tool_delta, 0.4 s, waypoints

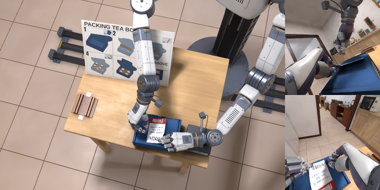R -64 1348 317, 28 87 -41, -83 0 -56, 0, tips 15 42 124, 24 51 125, 6 52 125, -10 41 61, -21 40 55. L 9 1374 272, -80 60 -3, 60 80 11, 0, tips 15 -40 124, 17 -50 125, 6 -45 63, -10 -42 56, -22 -42 51. Base. Camera 1478, -5 94 33, 100 5 0

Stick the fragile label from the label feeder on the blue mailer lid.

R500500500500500500501t500503499i499498499m500499500r500500500l501499501 L499500499500500500500t501488496i502511496m500500500r500501501l500500500 B500500500
